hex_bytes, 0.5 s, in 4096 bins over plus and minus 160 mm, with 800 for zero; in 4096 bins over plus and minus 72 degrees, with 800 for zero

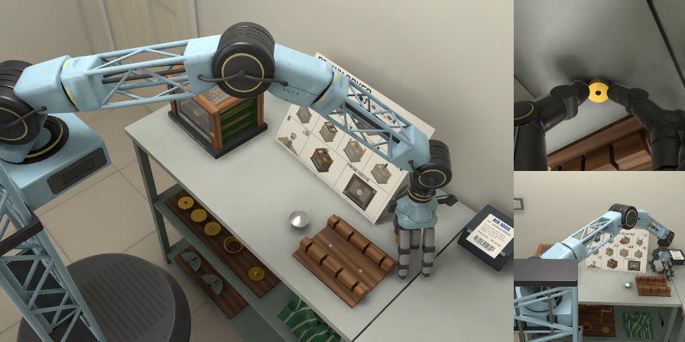R 376 1044 716, 0 100 0, 9 0 -100, 19, tips 0 -23 175, 30 101 174, 0 19 176, -30 103 173. Camera 1066, 0 74 67, 100 0 0

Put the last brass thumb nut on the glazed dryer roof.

68675C4B28007FE6A7F948008008008007E280C800800800800800800
